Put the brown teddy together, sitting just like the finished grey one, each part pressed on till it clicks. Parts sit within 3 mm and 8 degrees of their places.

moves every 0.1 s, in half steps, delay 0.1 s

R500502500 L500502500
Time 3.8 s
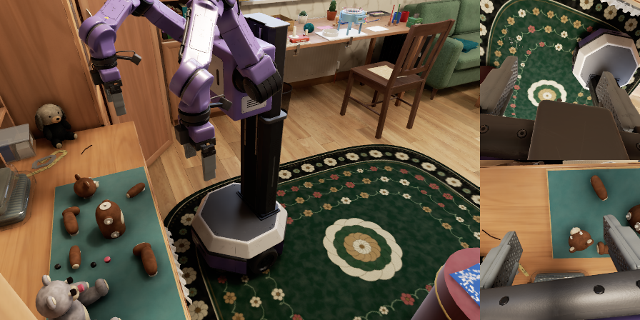C537 R408619475500600500551500414094e415559558 L478623404500600500449500586094e488542483

B500500502
B500500509
B500500518
B500500528
R504502499 L504502499 B500500537
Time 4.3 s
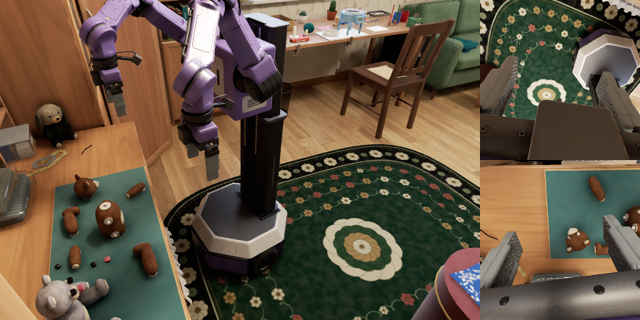C537 R409619472500600500553500415094e415559556 L481623404500600500447500585094e489542483

L504502501 B500500546
B500500553
R502502499 B500500560
B500500567
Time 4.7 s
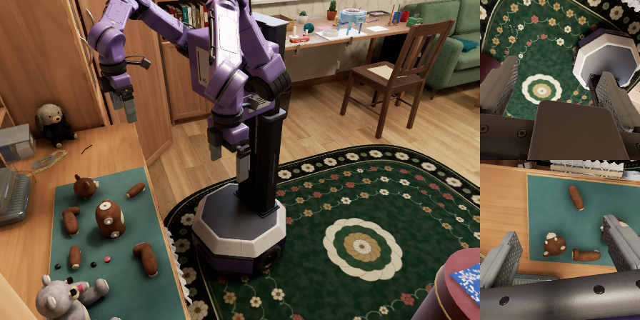C537 R419619461500600500563500422094e415559545 L499623402500600500437500578094e497542481

L502502501 B500500573
R502502499 B500500578
B500500581
L502502501 B500500585
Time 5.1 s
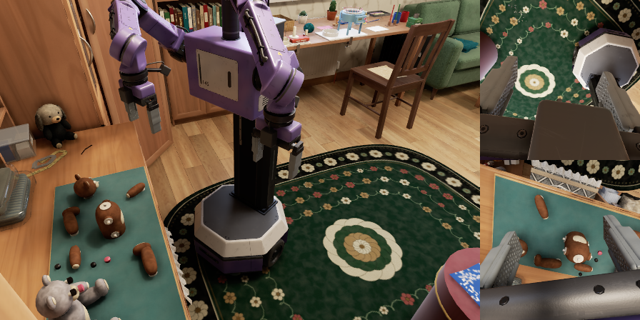C537 R438619445500600500577500436094e417559527 L528623403500600500423500564094e511542481

B500500587
B500500589
B500500588
R501502502 B500500587
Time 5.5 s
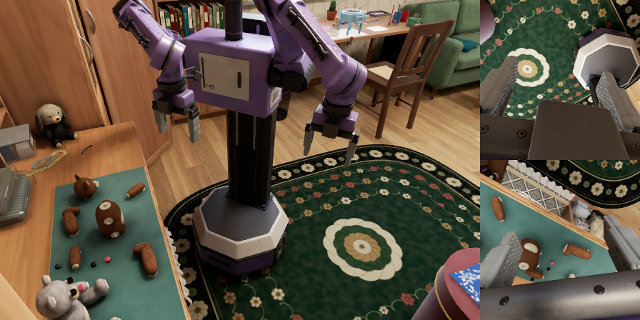C537 R469619431500600500591500459094e428559501 L567623415500600500408500540094e531542486

B500500585
B500500583
B500500579
B500500574
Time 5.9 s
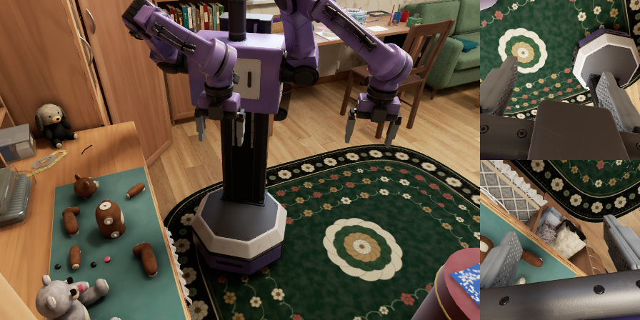C537 R498619426500600500598500482094e441559484 L597623434500600500402500517094e545542493

B500500567
B500500561
L498502499 B500500554
B500500546
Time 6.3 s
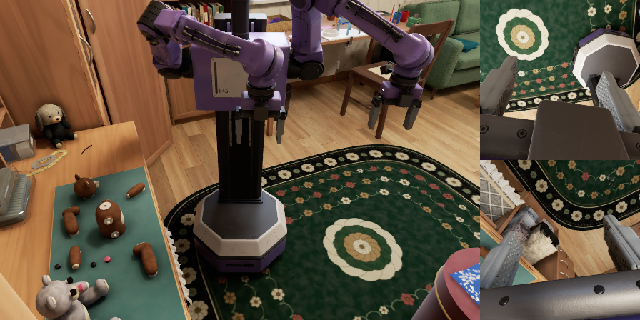C537 R518619426500600500600500499094e451559476 L615623450500600500400500501094e552542499

R498502501 B500500538
R496502499 L498502499 B500500529
B500500520
B500500510
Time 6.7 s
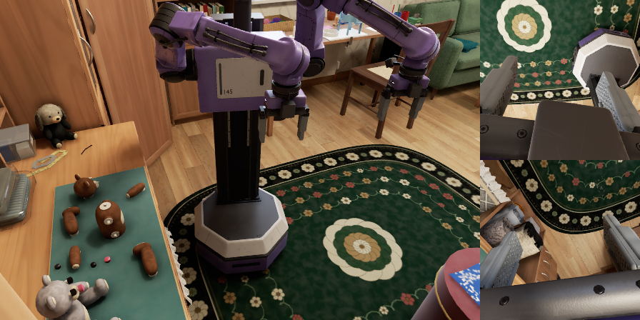C537 R532619428500600500599500510094e459559470 L625623463500600500401500489094e557542505

L498500499 B503500503
R498502501 L498502499 B512500500
B525500499
B539500500
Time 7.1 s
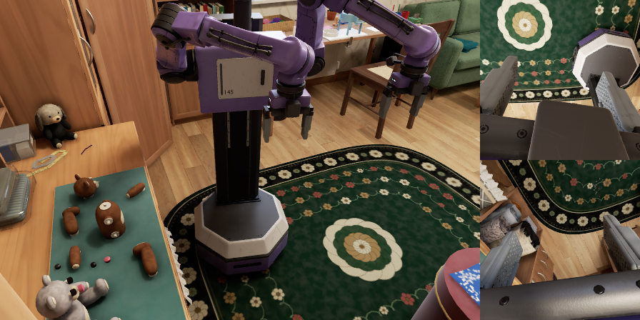C537 R534619428500600500599500512094e461559467 L626623464500600500401500487094e558542504

B550500500
B558500500
B564500500
B568500500
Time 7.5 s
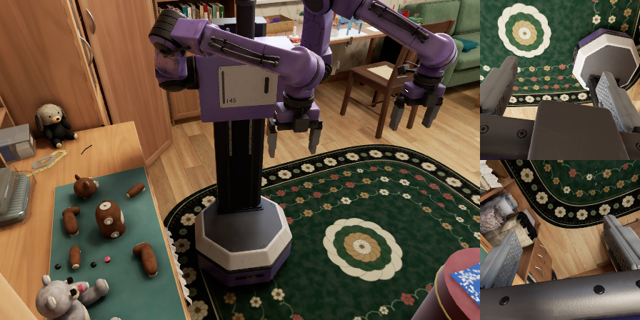C537 R536619409500600500599500512094e463559449 L629623445500600500401500487094e561542486

B569500500
B567500500
B563500500
B556500500
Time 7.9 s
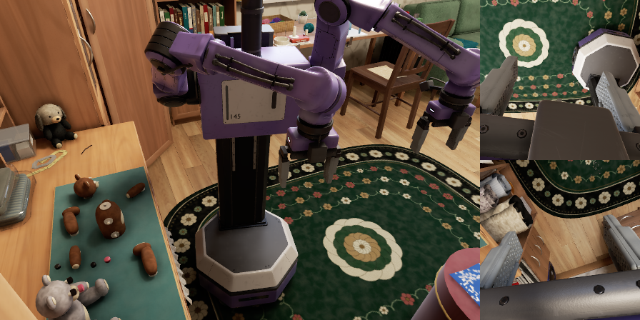C537 R540619381500600500599500512094e466559422 L632623417500600500401500487094e564542458

B547500500
B535500500
B523500500
hold
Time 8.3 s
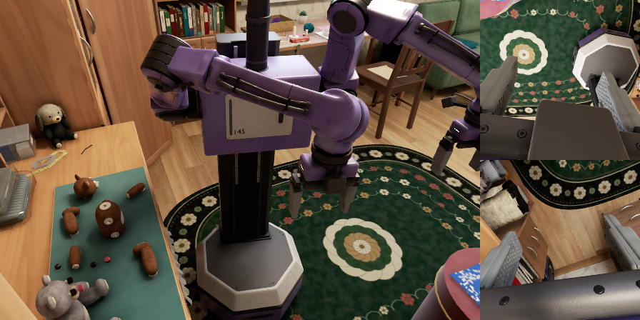C537 R542620361500600500599500512094e469559402 L635623397500600500401500487094e567542439

B502500496
B499500489
B500500480
R497504497 L499502496 B500500471
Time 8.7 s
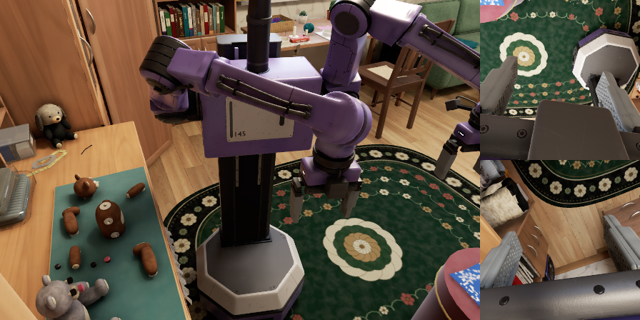C537 R541619359500600500599500511094e468559400 L634623395500600500401500488094e566542436

L498502494 B500500463
B500500455
R497500503 L498500501 B500500449
B500500442
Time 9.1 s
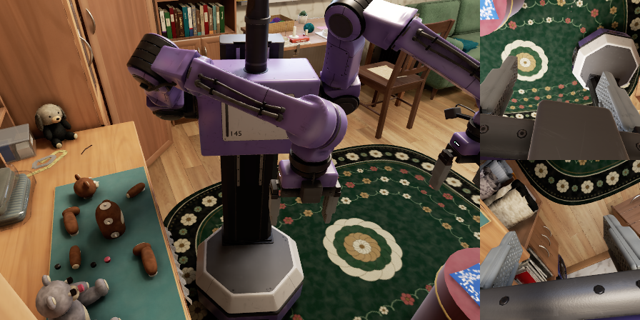C537 R529619357500600500600500501094e461559405 L625623383500600500400500498094e562542431

L498502499 B500500436
R498504499 B500500429
B500500424
L498502501 B500500420
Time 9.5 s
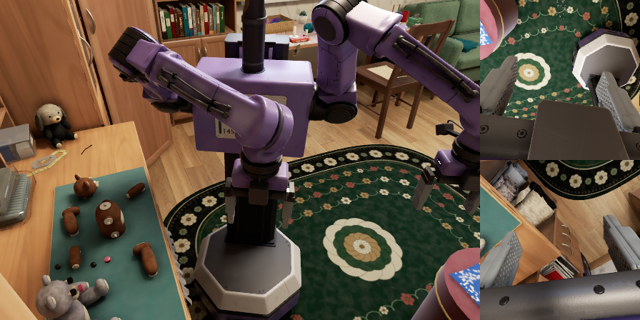C537 R508619356500600500599500484094e448559416 L607623365500600500401500516094e553542423

B500500417
L498502501 B500500415
B500500412
R499502502 B500500411
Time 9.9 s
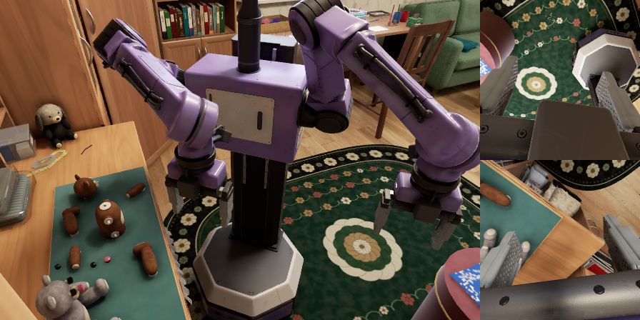C537 R476619362500600500591500459094e433559437 L574623345500600500409500541094e535542414

B500500410
B500500411
B500500412
B500500415
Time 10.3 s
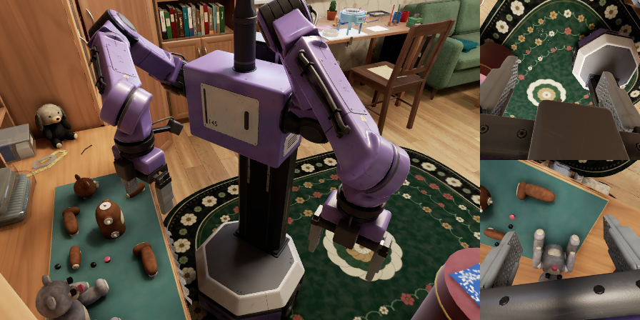C537 R451619374500600500580500440094e427559454 L543623335500600500420500560094e523542412

B500500418
B500500421
B500500425
B500500431
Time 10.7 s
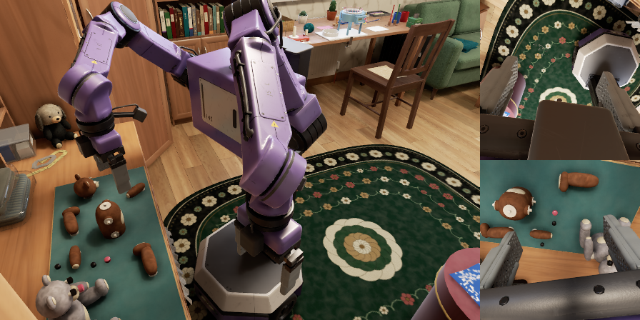C537 R429619391500600500563500423094e423559475 L509623332500600500436500577094e507542412

R502502499 B500500437
B500500444
B500500450
L502502499 B500500458
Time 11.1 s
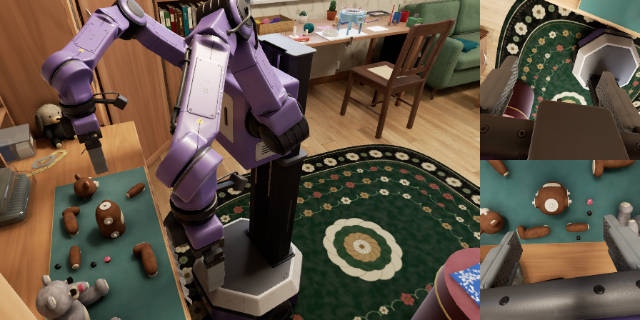C537 R414619409500600500548500412094e424559492 L482623336500600500451500587094e495542414

L504502499 B500500465
R501502498 B500500474
B500500482
L504504499 B500500491
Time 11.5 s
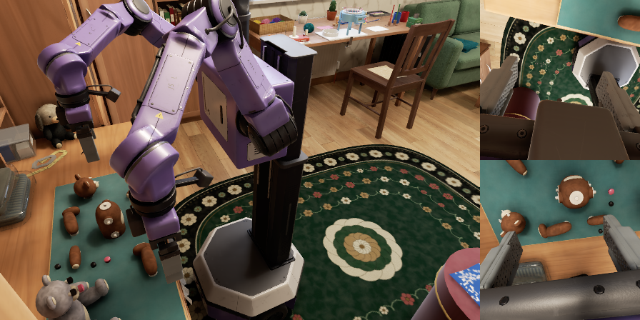C537 R407619420500600500538500408094e426559502 L467623340500600500461500592094e488542417

hold
hold
hold
L500502500
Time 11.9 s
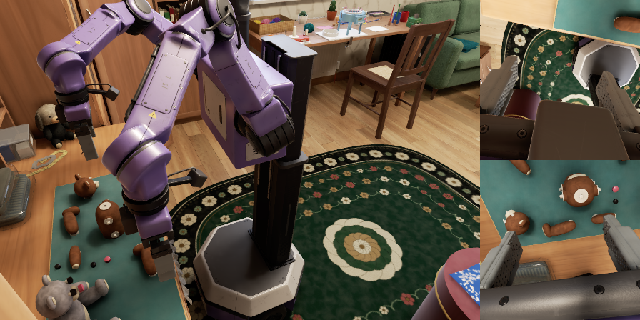C537 R407619421500600500537500407094e427559502 L466623341500600500462500593094e487542417

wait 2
R500506500500510500500
R502510499500526500500
R501516498500552500500
R501524496500576500500
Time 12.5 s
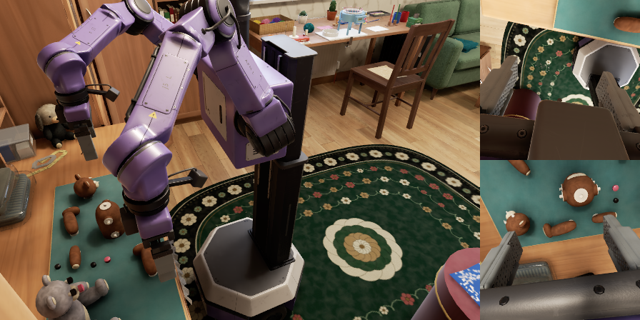C537 R407620420500600500534500406094e427559502 L466623340500600500462500593094e487542417

R500530494500600500500
R500536494500618500500e509498487
R500538492500628500500e513496486
R500540492500634500500e514496484
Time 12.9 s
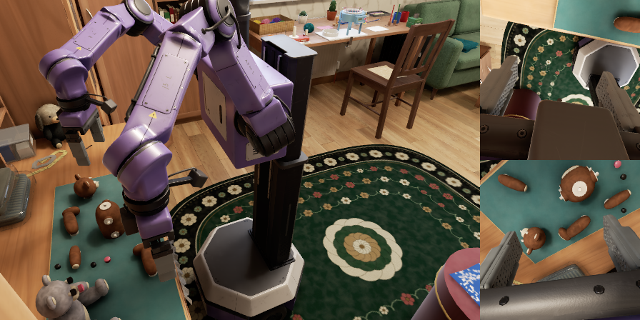C537 R407623420500600500489500401094e427560501 L466623340500600500462500593094e487542417

R502540491500634500500e514496484
R502540491500634500500e514498484
R502538493500634500500e514498484
R502538493500636500500e516498483
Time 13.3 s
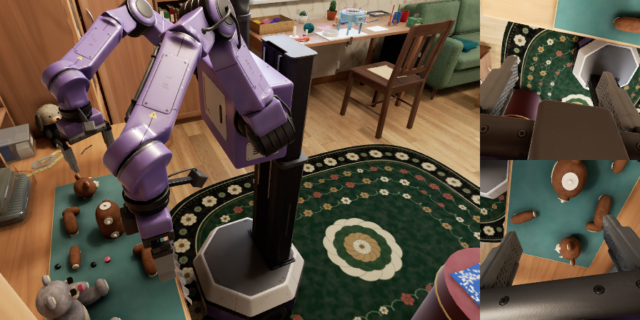C537 R407630418500600500421501438094e429560497 L466623340500600500462500593094e487542417

R500538492500636500500e516496483
R500540492501636502500e518498481
R500540492501640502500e519498478
R502542491501642502500e521498478
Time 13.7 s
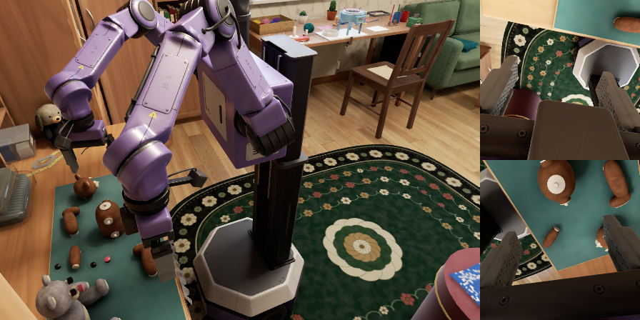C537 R407635417501600500400501496094e431560495 L466623340500600500462500593094e487542417

R500542492498642501500e510504483
R502540491498640501500e506506484
R500540492498638501500e495514489
R500540492500636500500e495514489
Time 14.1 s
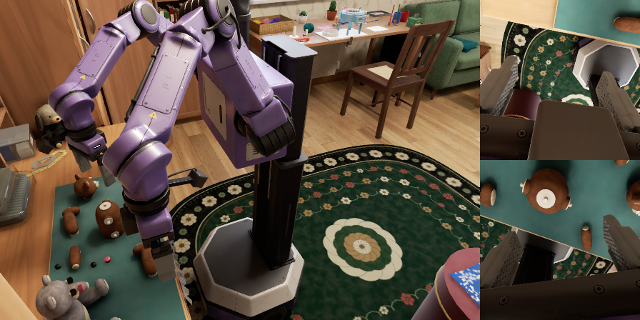C537 R407641416500600500424500565094e432560491 L466623340500600500462500593094e487542417

R500540492500636500500e491518490
R500540492500636500500e489520491
R502540491500636500500e492518492
R502540491500636500500e492518492
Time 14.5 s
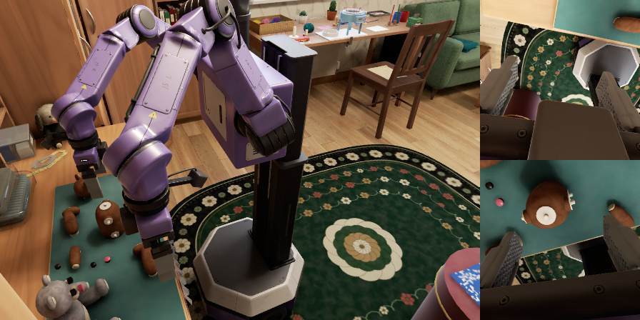C537 R407647414500600500495500600094e431564489 L466623340500600500462500593094e487542417

R502540491500636500500e493518489
R500538492500634500500e490520492
R500536494500626500500e493516491
R500532494500614500500e492516494
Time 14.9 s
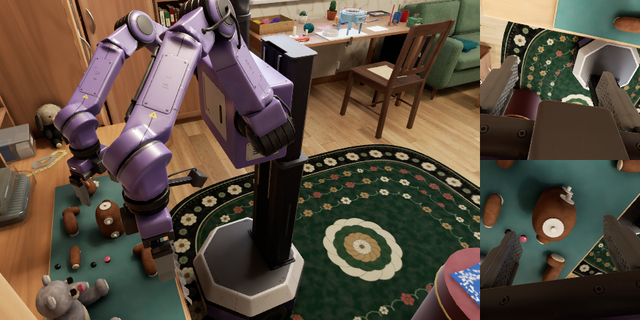C537 R407652413500600500554500584094e430567488 L466623340500600500462500593094e487542417

R501528496500590500500e493514496
R501520496500566500500e493510498
R501512498500538500500
hold
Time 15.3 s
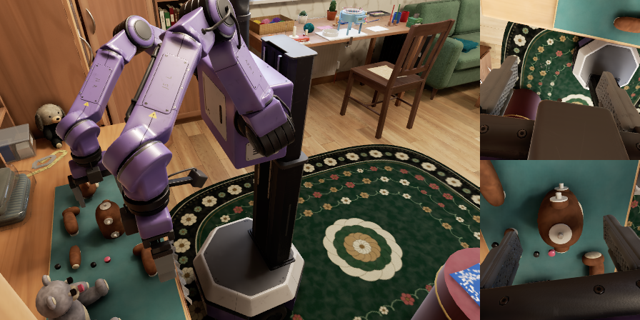C537 R407657412500600500589500545094e428570486 L466623340500600500462500593094e487542417

R500504500
R500502500500502500500
hold
R500502500
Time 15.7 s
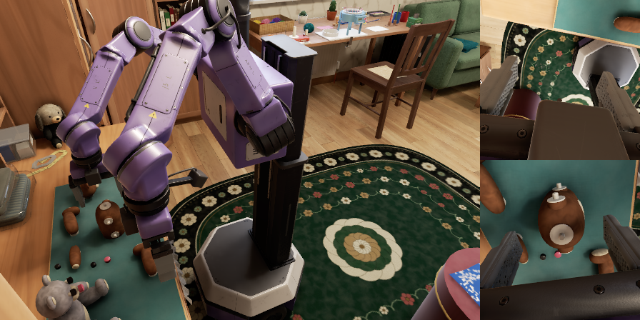C537 R407657412500600500593500537094e428570486 L466623340500600500462500593094e487542417

R500504500
R501514498
R502528493
R505552488
R506572484500502500500e491540482
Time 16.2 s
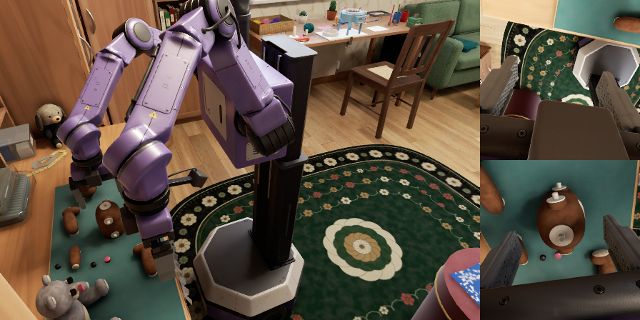C537 R408659411500600500593500537094e428571486 L466623341500600500462500593094e487542417

R505584486e483552484
R504588491
R503580495
R501566498e488538493
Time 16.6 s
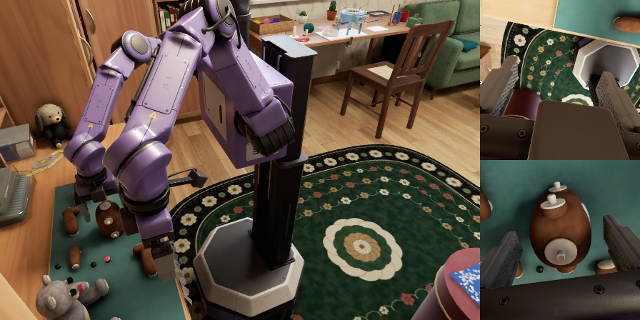C537 R408671409500600500593500536094e426579483 L466623340500600500462500593094e487542417

R500548500e487528499
R500530500498500501460e485520506
R500516500498500501460
R500508500500500500460
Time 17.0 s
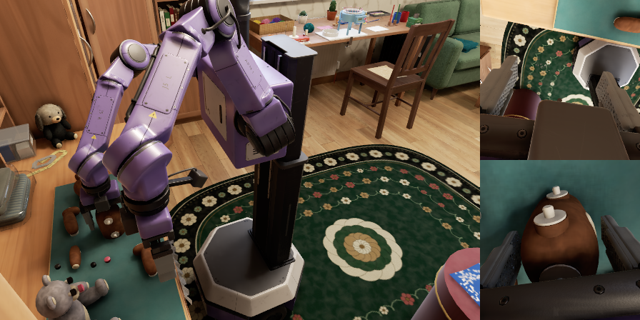C537 R408678409500600500593500536074e424585482 L466623340500600500462500593094e487542417

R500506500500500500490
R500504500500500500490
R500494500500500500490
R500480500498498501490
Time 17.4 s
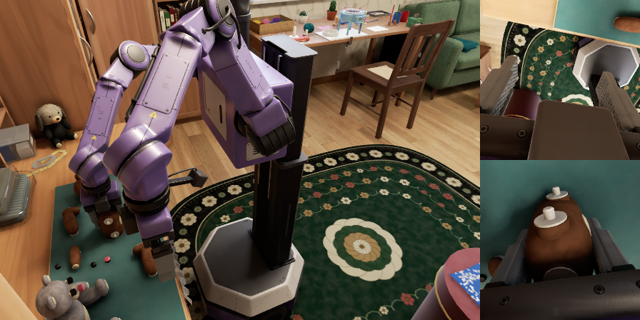C537 R408679409500600500593500536059e423586482 L466623341500600500462500593094e487542417

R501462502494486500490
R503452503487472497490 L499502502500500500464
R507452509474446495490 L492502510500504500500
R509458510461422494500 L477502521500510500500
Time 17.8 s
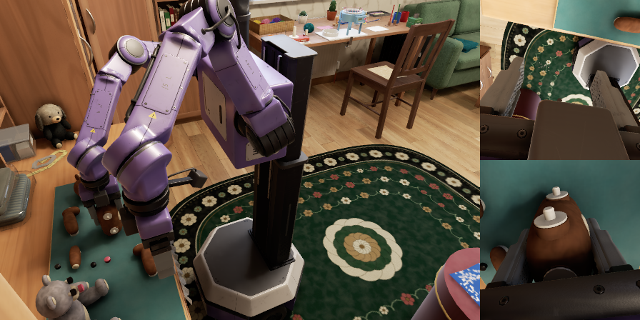C537 R409673409501600496590501544058e422583484 L466623340500600500462500593064e487542417

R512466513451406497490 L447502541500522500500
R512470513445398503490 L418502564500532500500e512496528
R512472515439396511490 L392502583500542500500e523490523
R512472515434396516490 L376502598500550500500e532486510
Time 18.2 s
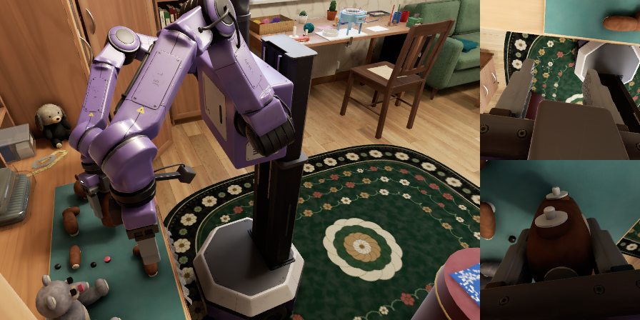C537 R410668411510596474560515579058e414581499 L458623347500600500473500596058e487542419

R513472517430396525490 L362502608500556500500e528486496
R513470517427400530490 L353504613501560502500e518490481
R511470518425406537500 L355514612501560502500e502496468
R511470518427412543500 L359528607501560502500e482506465
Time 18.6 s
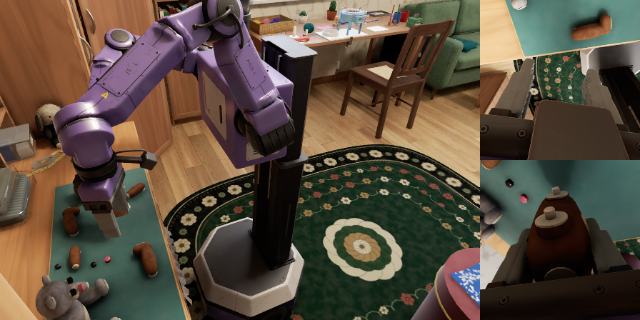C537 R412663414520584449509550586057e406587518 L437624363501600500502500600058e491541420

R511470518423418550500 L368554602501558502500e464518458
R511470518420422555500 L373578597501560502500
R510468520416428563500 L382600592502560501500
R508468523413432567500 L385612588502558501500e420556466
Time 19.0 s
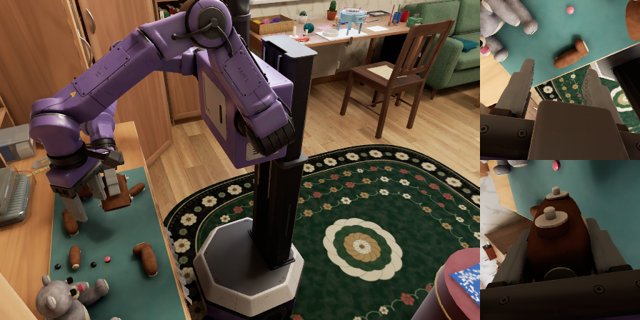C537 R414659416528564429460575552056e403601535 L417631378501600499532500595058e486543415

R508468523411442570500 L389622586502558501500
R508468523412450572500 L389628586501558504500
R508468523411458576500 L391630586501560504500e409594477
R509466525410464579500 L394626583501558502500e414606480
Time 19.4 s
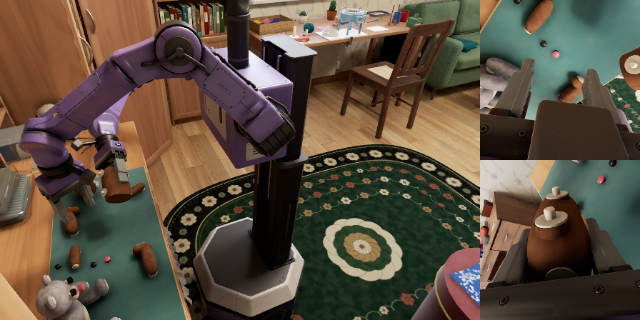C537 R416653419534539415425566500056e406620548 L400649391501600500560500580058e472553411

R509468525410472579500 L401618577501554502500e421612476
R508470523415480575500 L411606568501548502500e430612488
R505476519428488563500 L429584553501538502500
R504480515445494548500 L450560537501526502500
